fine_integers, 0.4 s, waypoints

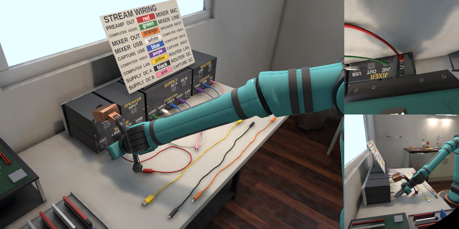R 852 253 35, 76 -1 -65, -2 100 -3, 13. Camera 201 656 677, 56 -62 -56, -74 -67 0
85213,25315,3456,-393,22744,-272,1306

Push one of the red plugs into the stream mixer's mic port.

86859,25288,3491,-385,22743,-269,10
